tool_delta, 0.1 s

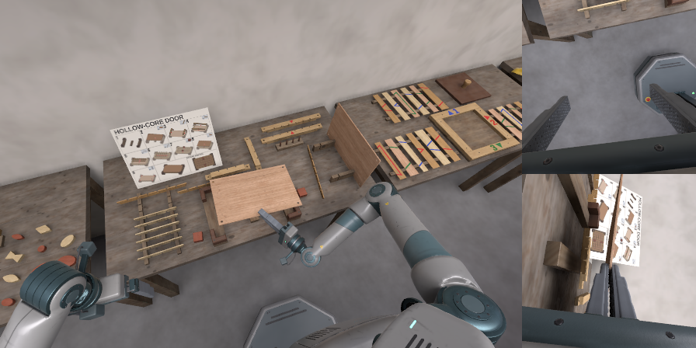R 21 978 407, -72 3 69, 2 -100 7, 4. L -347 738 60, 0 100 0, 96 0 29, 128. Base. Camera 1904, 2 85 52, 100 -2 0

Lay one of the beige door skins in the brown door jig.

R522470500496506492496 L500500500 B500500500
